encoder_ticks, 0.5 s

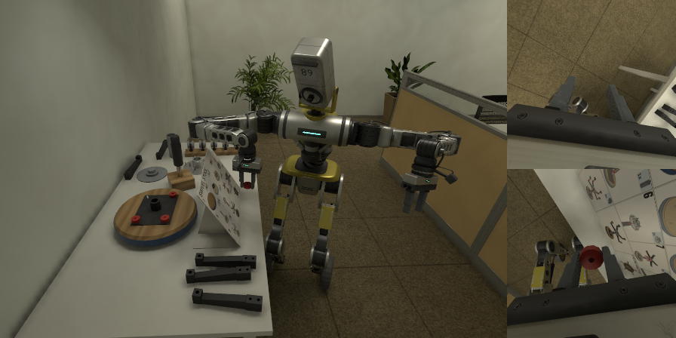R joints 83 64 -77 136 -87 97 67, 304 -215 208, 0 0 -100, 9 -100 0, 35. L joints 107 101 -91 132 90 -90 -108, 320 390 254, 29 0 -96, 63 -75 19, 52. Torso joints 319. Base. Camera 1197 106 839, -82 -27 -51, -32 95 1
2995,2779,1174,3600,1058,3149,2806,35,3264,3202,1017,3548,3068,1027,814,52,319,0,0,2048

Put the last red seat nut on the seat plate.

3066,2940,1285,3500,1182,3273,2320,30,3264,3202,1018,3549,3068,1026,815,52,319,0,0,2048
